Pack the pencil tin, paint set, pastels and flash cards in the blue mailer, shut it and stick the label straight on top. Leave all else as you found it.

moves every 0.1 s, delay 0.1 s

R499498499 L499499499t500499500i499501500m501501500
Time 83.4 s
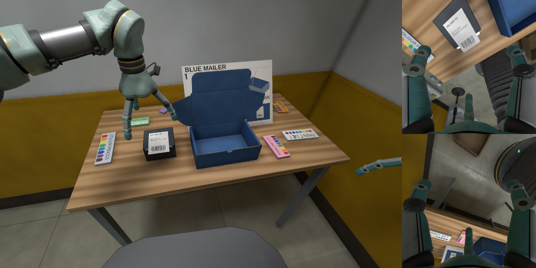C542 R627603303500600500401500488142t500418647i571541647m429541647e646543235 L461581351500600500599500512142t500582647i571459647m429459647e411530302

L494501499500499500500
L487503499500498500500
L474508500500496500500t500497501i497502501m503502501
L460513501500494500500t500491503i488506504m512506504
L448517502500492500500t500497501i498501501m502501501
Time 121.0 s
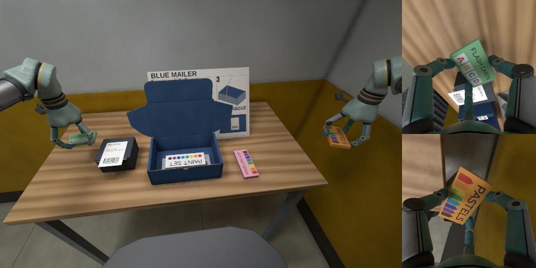C542 R633611365499600500596501474071t500450647i534521646m466521646e625549295 L394611359500600500473500596065t500548647i531481645m468481646e384552289

R474497495500506500500
R454495492500510500500
R439495491500514500500
R428495490500517500500 L499498498
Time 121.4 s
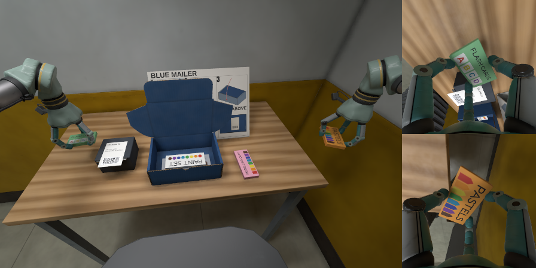C542 R627611364499600500595500469071t500450647i534521646m466521646e626549293 L394611359500600500473500596065t500548647i531481645m468481646e384552288

R423495489500518500500
R421496489500518500500
R421496489500518500500
R421496489500519500500
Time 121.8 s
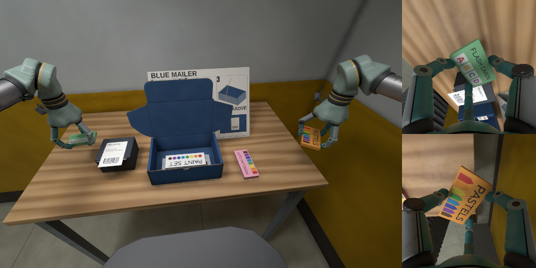C542 R604610362500600500588500452071t500450647i534521646m466521646e626548294 L394611359500600500473500596065t500548647i531481645m468481646e385552288

R421495489500519501500
R422495489500519501500
R422495489500519501500
R422496489500518500500
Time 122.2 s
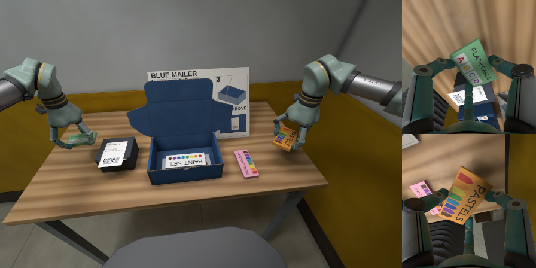C542 R580609359500600500577500436071t500450647i534521646m466521646e620548300 L394611358500600500473500596065t500548647i531481645m468481646e385552288

R422496489500518500500
R422496489500518500500
R422496489500519501500
R422496489500519501500
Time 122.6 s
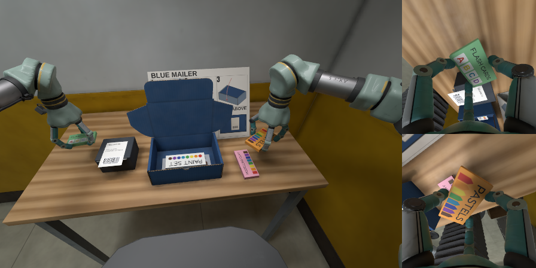C542 R556608356500600500563500422071t500450647i534521646m466521646e609549309 L394611358500600500473500596065t500548647i531481645m468481646e385552288

R422496490500519501500
R422496489500518501500
R422496489500518500500
R422496489500518500500
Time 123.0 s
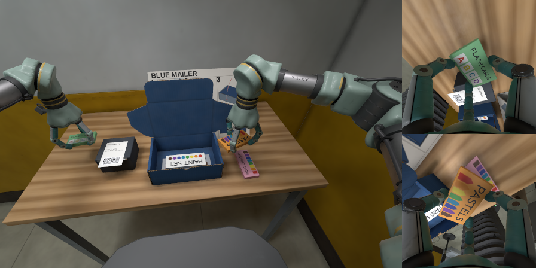C542 R532607353500600500546500411071t500450647i534521646m466521646e594550319 L394611358500600500473500596065t500548647i531481645m468481646e385551288

R422496489500518500500
R422497489500518501500
R425501489500518501500
R436515491500515501500
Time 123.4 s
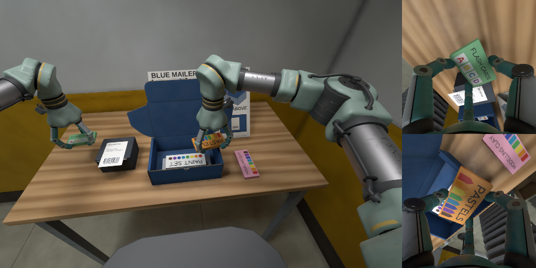C542 R508606350500600500528500404071t500450647i534521646m466521646e574551325 L394611358500600500473500596065t500548647i531481645m468481646e385551288

R450531493500512500500m501491499
R469546495501508500500
R484553496
R495545498
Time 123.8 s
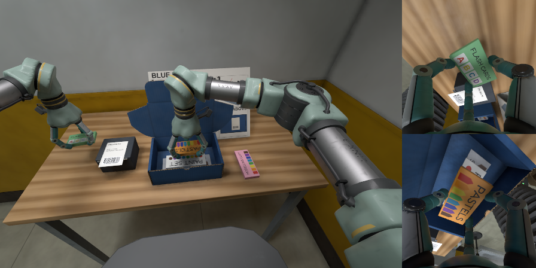C542 R490614348500600499514499401071t500450647i534521646m465521646e558556327 L394611358500600500473500596065t500548647i531481645m468481646e385551288

R499533498
R501518499
Rt500510499i498495499m502495499
R501503499t500503500i500498500m500498500
